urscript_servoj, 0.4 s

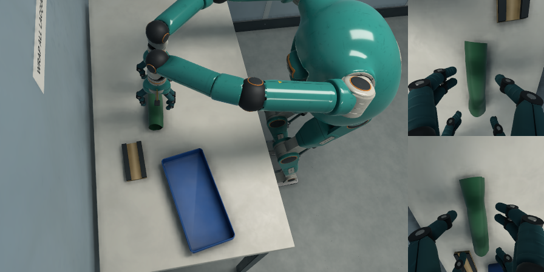R joints 116 32 -73 52 86 -91 -127, 659 -61 95, 9 -2 -100, -99 14 -9, 69, tips 0 -44 145, 12 43 147, -12 42 147. L joints 126 31 -99 46 -68 79 32, 670 54 94, 8 -1 -100, 99 -14 8, 70, tips 0 44 146, 12 -43 147, -12 -43 147. Torso joints 389. Base. Camera 666 757 1197, -12 -44 -89, -99 16 5
servoj([2.0172, 0.5627, -1.2674, 0.9094, 1.5095, -1.5853, -2.2145]) # right
rq_move(115) # right
set_thumb([0.000, -0.044, 0.145]) # right
set_index([0.012, 0.043, 0.147]) # right
set_middle([-0.012, 0.042, 0.147]) # right
servoj([2.1966, 0.5354, -1.7321, 0.8102, -1.1893, 1.3725, 0.5560]) # left
rq_move(114) # left
set_thumb([0.000, 0.044, 0.146]) # left
set_index([0.012, -0.043, 0.147]) # left
set_middle([-0.012, -0.043, 0.147]) # left
set_torso([0.389])
set_base([0.000, 0.000, 0.0000])

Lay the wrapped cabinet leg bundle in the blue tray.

servoj([2.0044, 0.5999, -1.2638, 0.9698, 1.5074, -1.5874, -2.1844]) # right
rq_move(114) # right
set_middle([-0.012, 0.043, 0.147]) # right
servoj([2.2000, 0.5259, -1.7307, 0.8203, -1.1908, 1.3699, 0.5673]) # left
rq_move(113) # left
set_base([0.004, 0.002, 0.0062])
